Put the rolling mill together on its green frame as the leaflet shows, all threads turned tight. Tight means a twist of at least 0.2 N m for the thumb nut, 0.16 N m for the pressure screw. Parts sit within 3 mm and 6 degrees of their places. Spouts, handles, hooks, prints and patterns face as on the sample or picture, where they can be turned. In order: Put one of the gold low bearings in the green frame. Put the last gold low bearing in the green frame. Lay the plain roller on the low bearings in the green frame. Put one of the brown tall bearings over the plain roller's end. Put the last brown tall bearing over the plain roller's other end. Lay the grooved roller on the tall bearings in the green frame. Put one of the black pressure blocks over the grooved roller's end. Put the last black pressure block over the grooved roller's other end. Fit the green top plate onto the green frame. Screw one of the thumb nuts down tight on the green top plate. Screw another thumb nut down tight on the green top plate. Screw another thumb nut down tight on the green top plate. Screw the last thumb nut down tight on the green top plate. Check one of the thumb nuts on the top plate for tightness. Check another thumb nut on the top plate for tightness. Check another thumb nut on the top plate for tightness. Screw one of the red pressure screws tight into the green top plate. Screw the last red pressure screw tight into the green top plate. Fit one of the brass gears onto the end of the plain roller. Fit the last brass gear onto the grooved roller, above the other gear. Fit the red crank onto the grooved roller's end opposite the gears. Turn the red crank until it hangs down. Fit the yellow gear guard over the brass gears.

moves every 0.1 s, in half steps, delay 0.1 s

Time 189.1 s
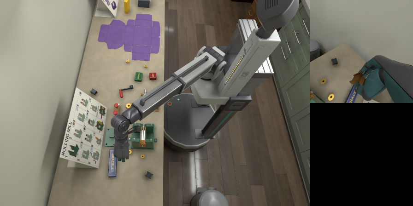C562 R478781328500599516503516401022t516531621i521568622m504568623r488567619l472565608e491731365

B485473500
R502492508 B480463500
B476456499
B473450499
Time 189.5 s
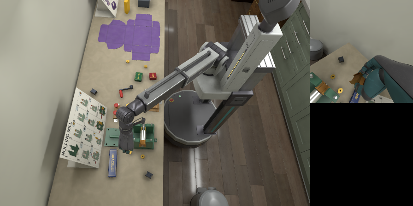C562 R484781341500599515503515401022t516531621i521568622m504568623r488567619l472565608e497731375

B472447500
B473448500
B474451500
B477457500
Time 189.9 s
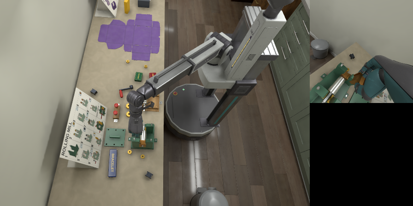C562 R495780364500599515503515401022t516531621i521568622m504568623r488567619l472565608e508731397

B481465500
B486475500
B492486500
hold
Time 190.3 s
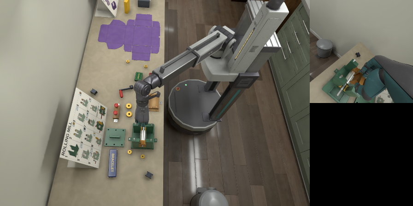C562 R503781377500599515503515401022t516531621i521568622m504568623r488567619l472565608e516731412

hold
hold
hold
hold
